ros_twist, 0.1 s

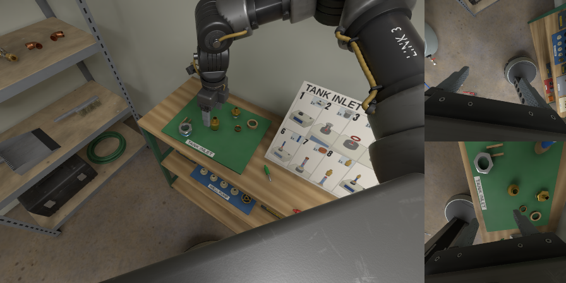R 537 -154 173, 0 0 -100, 71 -70 0, 76. L 355 535 379, 0 0 -100, 0 -100 0, 110. Base. Camera 120 -21 640, 55 -17 -82, -30 -95 0

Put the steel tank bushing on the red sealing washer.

right_twist: {linear: {x: 0.168, y: 0.191, z: -0.132}, angular: {x: 0.02, y: -0.02, z: 0.25}}
right_gripper: {position: 0.076}
left_twist: {linear: {x: 0.000, y: 0.000, z: 0.000}, angular: {x: 0.00, y: 0.00, z: 0.00}}
left_gripper: {position: 0.110}
cmd_vel: {linear: {x: 0.000, y: 0.000}, angular: {z: 0.00}}
